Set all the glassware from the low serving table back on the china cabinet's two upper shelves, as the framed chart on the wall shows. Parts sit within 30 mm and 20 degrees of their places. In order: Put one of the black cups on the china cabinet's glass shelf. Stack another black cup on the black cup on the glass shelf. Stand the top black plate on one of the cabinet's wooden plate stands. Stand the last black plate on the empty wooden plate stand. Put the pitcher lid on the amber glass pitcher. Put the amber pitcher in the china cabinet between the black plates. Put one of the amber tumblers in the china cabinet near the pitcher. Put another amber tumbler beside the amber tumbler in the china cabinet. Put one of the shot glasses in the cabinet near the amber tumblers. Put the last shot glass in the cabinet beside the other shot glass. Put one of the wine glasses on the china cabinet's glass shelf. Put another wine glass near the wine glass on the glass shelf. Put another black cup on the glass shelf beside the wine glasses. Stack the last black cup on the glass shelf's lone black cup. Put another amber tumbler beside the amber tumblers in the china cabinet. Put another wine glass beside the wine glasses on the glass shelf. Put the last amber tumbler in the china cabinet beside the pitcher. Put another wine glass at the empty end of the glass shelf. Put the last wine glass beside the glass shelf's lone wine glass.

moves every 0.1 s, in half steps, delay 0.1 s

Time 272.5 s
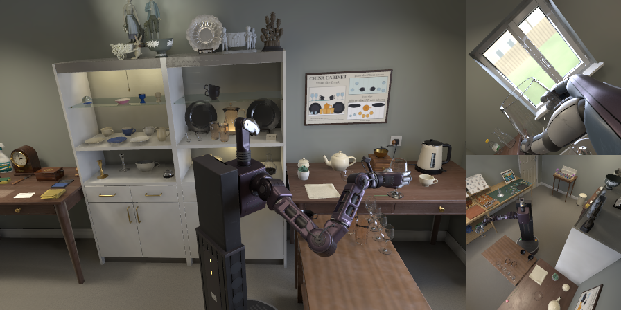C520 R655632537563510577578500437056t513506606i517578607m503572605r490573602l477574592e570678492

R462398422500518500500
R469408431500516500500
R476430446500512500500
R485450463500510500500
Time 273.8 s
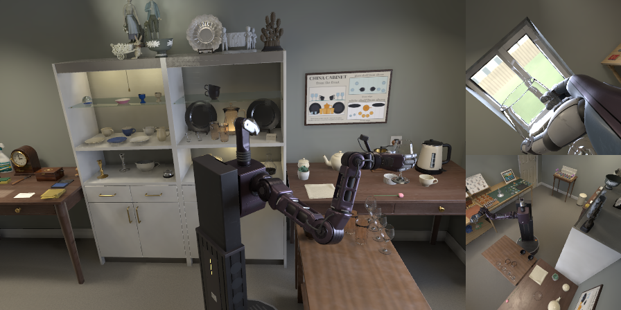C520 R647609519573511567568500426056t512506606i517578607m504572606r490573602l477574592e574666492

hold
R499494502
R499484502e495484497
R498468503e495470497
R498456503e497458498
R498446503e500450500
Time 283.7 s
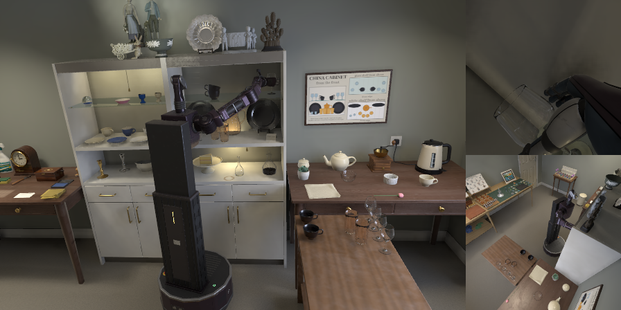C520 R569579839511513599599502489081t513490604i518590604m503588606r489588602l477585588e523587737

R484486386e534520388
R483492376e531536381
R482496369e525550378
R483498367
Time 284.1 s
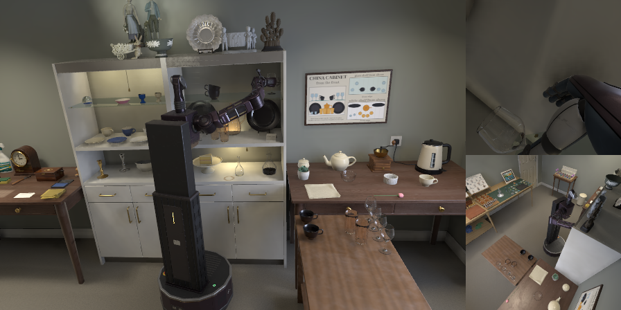C520 R567576816511513599599502488081t513492604i518587605m503588606r489588602l477585587e529591716

R481498366
R481500366
R481500366
R482500369
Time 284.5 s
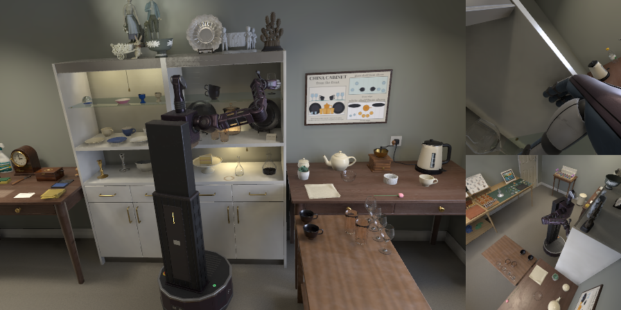C520 R564576789511513599599502489081t513491604i518588605m503588606r489588602l477585587e532604694

R483498379
R486500394
R488500421
R491500444
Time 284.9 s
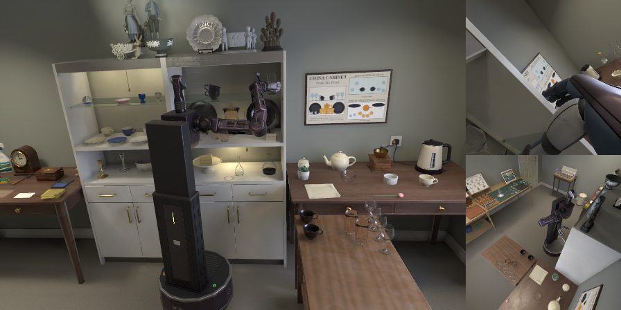C520 R561576766511513599599502489081t513491604i518588605m503588606r489588602l477585587e530622684

R494500471
hold
hold
hold
R498502503
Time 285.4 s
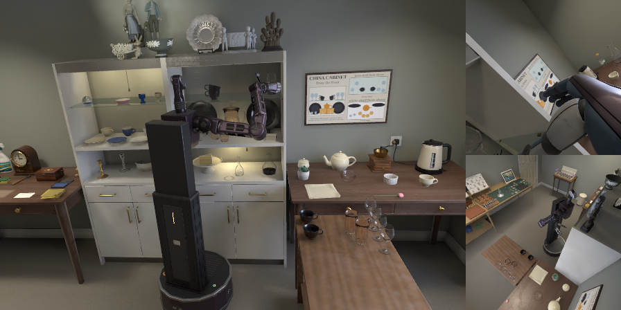C520 R560576761511513599599502489081t513491604i518588605m503588606r489588602l477585587e529627682

R497510501e499510495
R497526501e499526497
R499540502e499540497
R499550502e498550499
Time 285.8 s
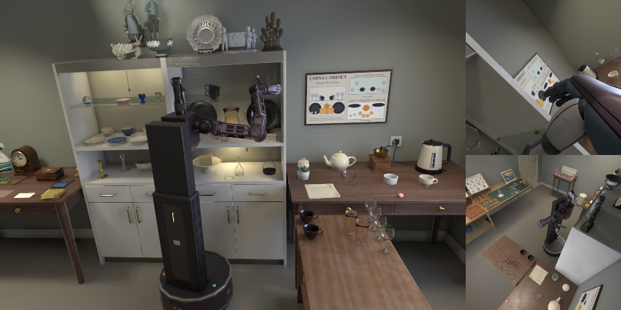C520 R560580760511513599599502489081t513491604i518588605m503588606r489588602l477585587e529629682

R498556503e498554496
R496552502e498554499
R496544502e500546500
R497542501e500546500
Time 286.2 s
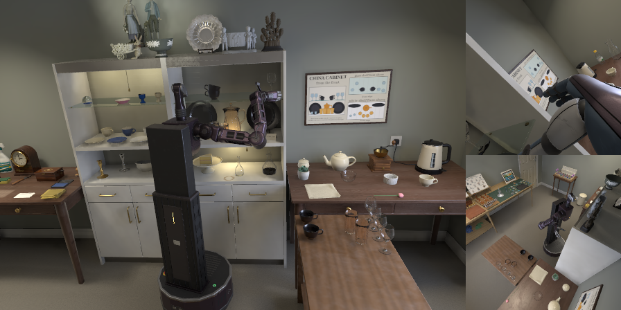C520 R560591761511513599599502489081t513491604i518588605m503588606r489588602l477585587e529639681

R497548501e500550500
R497550501e500552500
R499548502e500550500
R498548503e500550500
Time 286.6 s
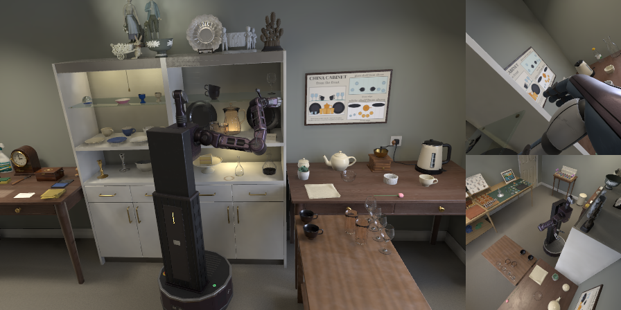C520 R560600760511513599599502489081t513491604i518588605m503588606r489588602l477585587e529649681

R496548502e500550500
R496544502e500548500
R497534501e502538501
R497520501e502526501
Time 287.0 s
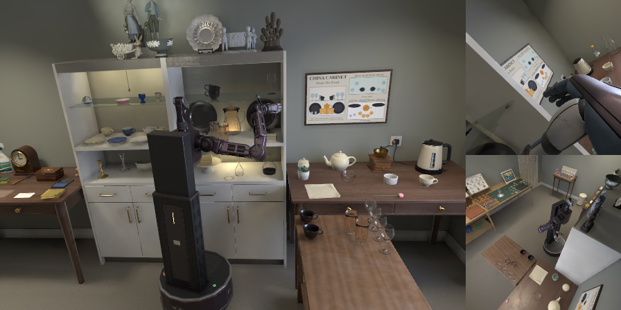C520 R560609761511513599599502489081t513491604i518588605m503588606r489588602l477585587e529659681

hold
hold
hold
hold
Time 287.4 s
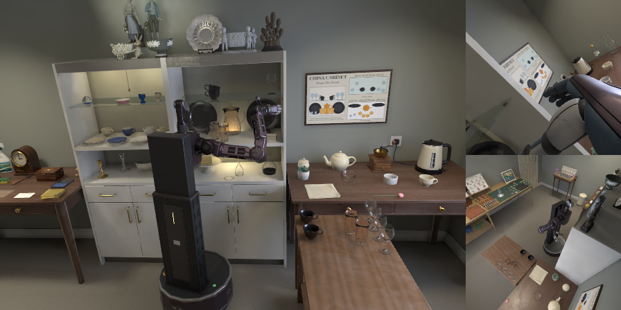C520 R560611761511513599599502489081t513491604i518588605m503588606r489588602l477585587e529661682

hold
B500499499
B499495497
B498488494
B496481490
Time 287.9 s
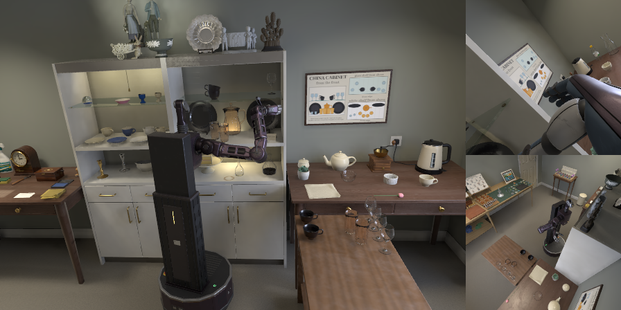C520 R561611759511513599599501489081t513491604i518588605m503588606r489588602l477585587e530661681

B495475487
B494469484
B493463481
B492458477
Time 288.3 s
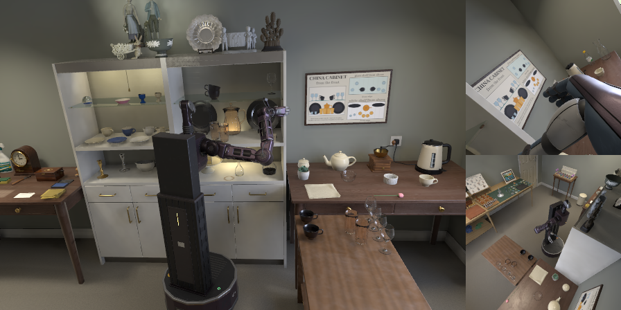C520 R573611746515513598599502484081t513491604i518588605m503588606r489588602l477585587e537662671

B491454475
B490450473
B489446471
B488443469
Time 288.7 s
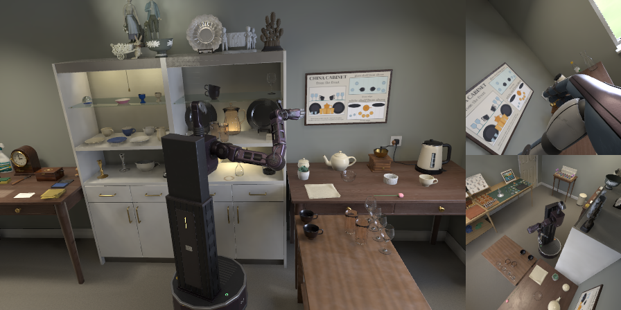C520 R593611722523513597597502477081t513491604i518588605m503588606r489588602l477585587e550662651

B488441468
B487439467
B487438467
B487439467
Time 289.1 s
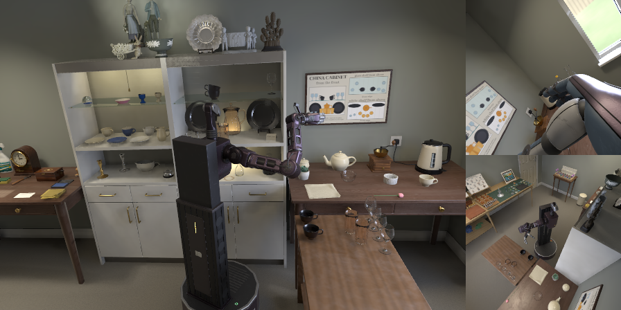C520 R614611690532513594595502468081t513491604i518588605m503588606r489588602l477585587e565662624

B488439467
B488441468
B489444470
B489446472
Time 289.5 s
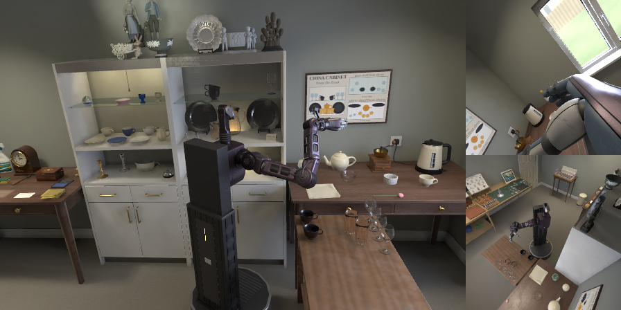C520 R633611656541513590591502459081t513491604i518588605m503588606r489588602l477585587e577661594

B490449473
B490453475
B492458477
B493463480
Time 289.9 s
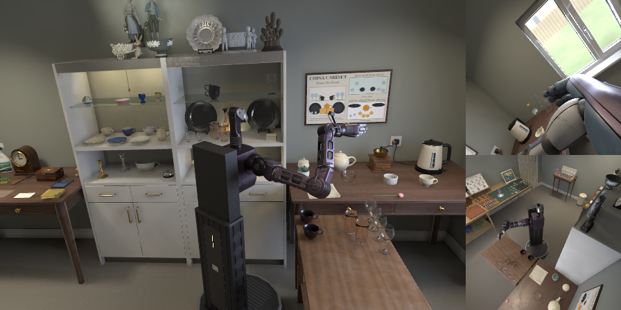C520 R645611626548513587588502452081t513491604i518588605m503588606r489588602l477585587e585661569

B494470483
B495476487
B497482491
B498488494
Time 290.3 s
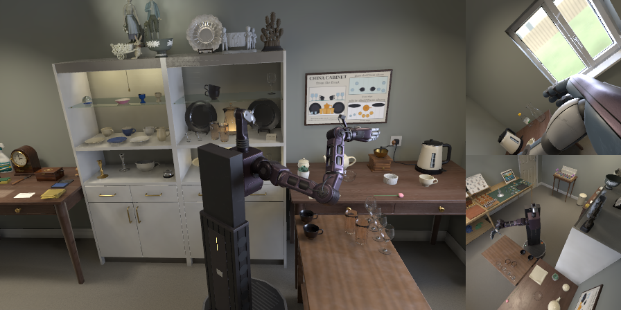C520 R652611609552513585585502448081t513491604i518588605m503588606r489588602l477585587e589661552

hold
hold
hold
hold
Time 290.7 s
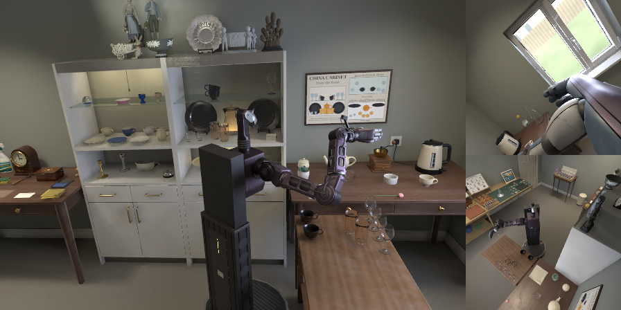C520 R652611606552513584585502447081t513491604i518588605m503588606r489588602l477585587e590661549

hold
R510522492
R518548485497502501500t500499500i500501500r500501500l500502499
R529580475496504502500
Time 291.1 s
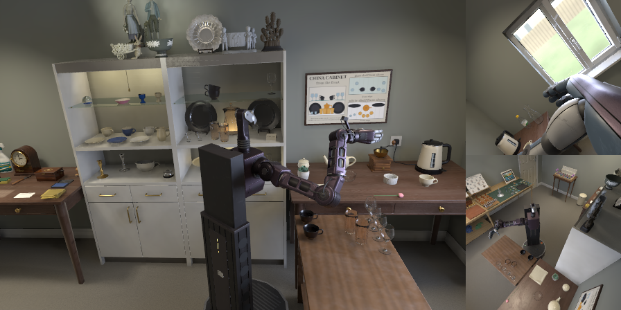C520 R654614605552513584585502447081t513491604i518588605m503588606r489588602l477585587e590663549

R537600468494506503500t500499500m500501500
R539618465494506503500e460580493
R536628463494506503500t500499500i500501500r500501500l500501499e451578492
R530636464494506506500
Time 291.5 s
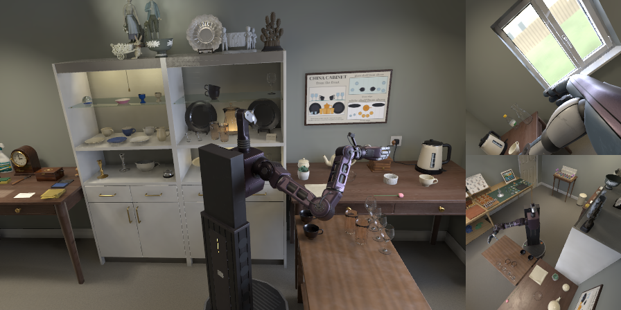C520 R661634598555517582583501444081t513490603i518589604m503589606r489589602l477587586e585676547

R525638466494506506500m500501499
R517640471494506503500
R509640473494508503500t500499500l499503498e440568507
R503640476492508505500e439560508
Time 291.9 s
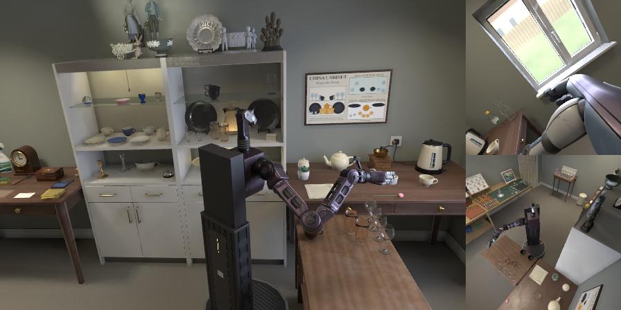C520 R666662591558522579581501441081t513490603i518588605m503590605r489590602l477585587e574692548

R497640477494506506500i500502499m500501500r500501499e442554512
R496640479494506506500e446552517
R496642479492506505500e451548520
R500642477492506505500e459540522
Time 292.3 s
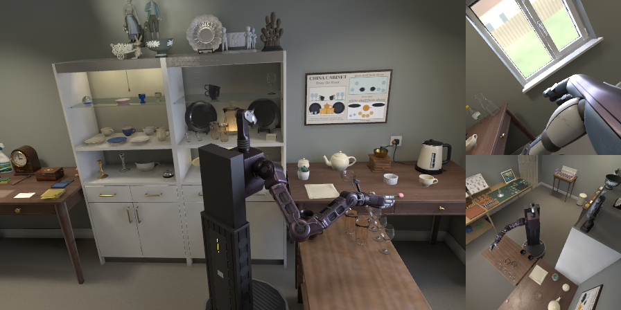C520 R666691586560527575578501437081t513489603i518587605m503590605r489591601l477586587e562703550

R504640477494506503500e471534522
R510636483494506503500e488530525
R514634492495506504500e501528531
R518622506
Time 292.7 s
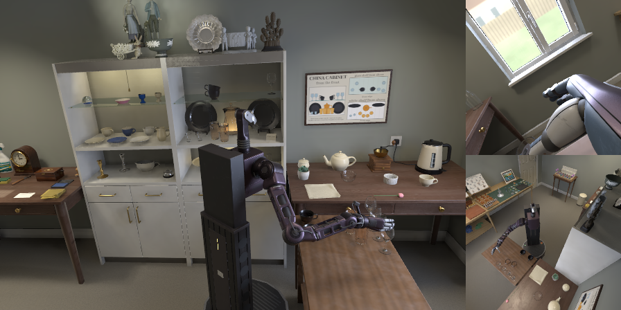C520 R667719582562532571575500434081t513489603i518587605m503590605r489591601l477586587e556711555

R519608516
R516584516
R512558514
R507530509
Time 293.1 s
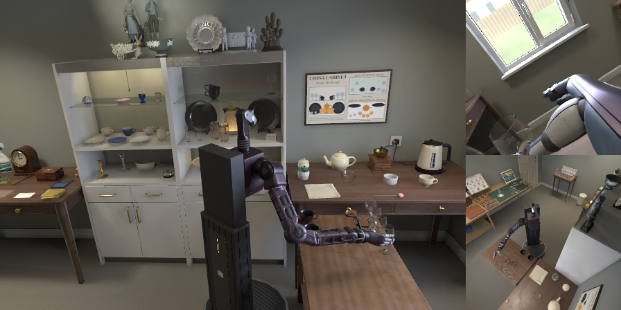C520 R671739584563533571575500433081t513489603i518587605m503590605r489591601l477586587e559715561

hold
hold
hold
hold
R516510521507502492500
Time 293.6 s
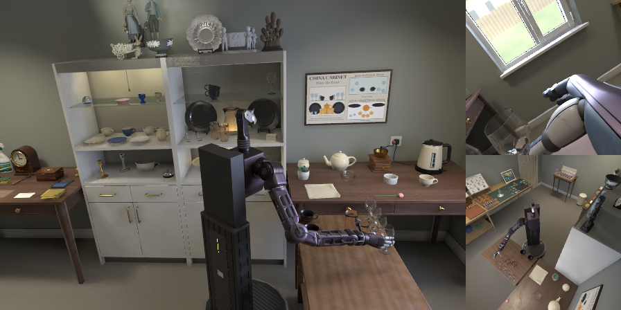C520 R671741585563533570574500433081t513489603i518587605m503590605r489591601l477586587e561716563

R532524540515502486500
R545534554520500482500
R548536556521500480500t499505501i500496500m500495500r500496501l500495503
R545532550515500486500i500496500
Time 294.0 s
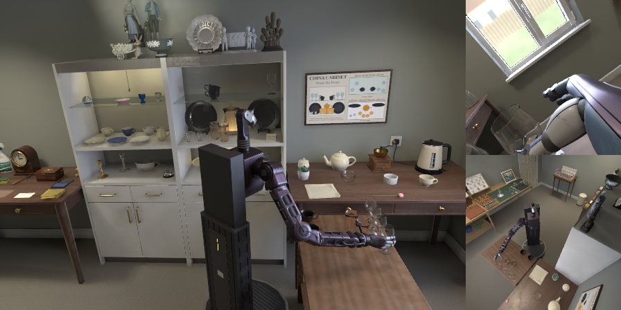C520 R677745591565522572574500433081t513489603i518587605m503591605r489591601l477586587e568717569

R539526544508500491500t500507501i500497500r500495501l500495502
R532520537502500497500i500501499m500494500r500495500l500495502
R524518530m500494500r500495500l500495502
R512510519t500500501i500503498m500494500r500495500l499495501
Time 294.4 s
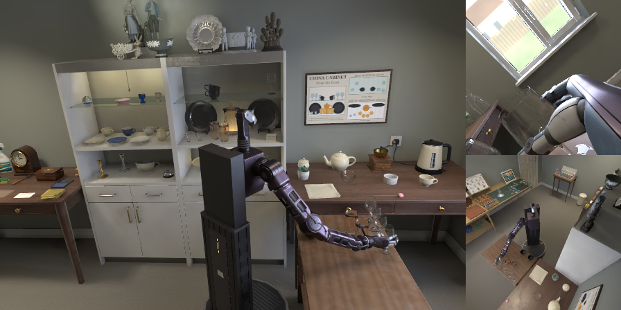C520 R685751600567511574574499433075t513495604i517579607m503585605r489586602l478578591e582715581

R505504508t499496499i500507498m500494500r500495500l499495500
Rm500494501r500495500
Rm500495500r500495500l500496500
Rm500495500r500495500l500495500
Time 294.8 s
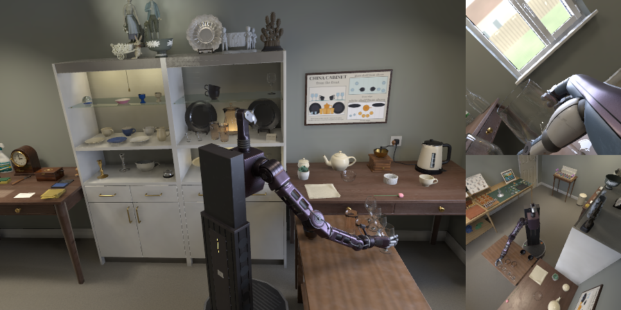C520 R687752602567511574574500433075t513493604i517583606m503577605r489579602l477571592e585713585

Rm500495500r500495500l500495500
Rm500495500r500495500l500495500
Rt500510502i501500500m500499500r500501500l500506501
Rt501524503i500492502m500497500r500502500l500511499
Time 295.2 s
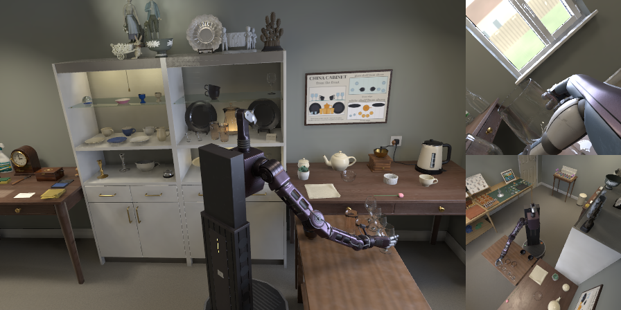C520 R687752602567511574574500433074t512491604i517584606m504572605r489573602l477565592e585714584

Rt501537501i500485503m500494499
Rt502535498i499485502m500492499
Rt501530496i500485501m500488497r500499500
Rl500502499
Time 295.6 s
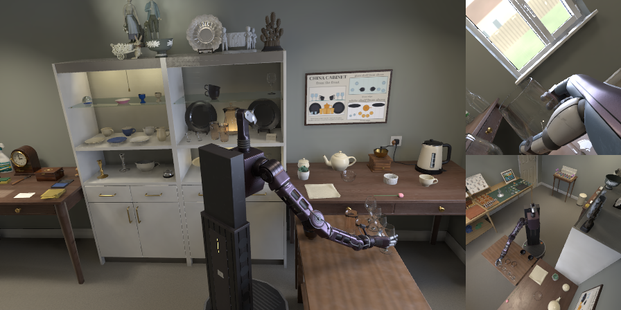C520 R687752602567511574574500433059t513505606i518580607m503572605r489575602l477573592e585714584

Rm501487497
Rt500527497
R497496501
hold
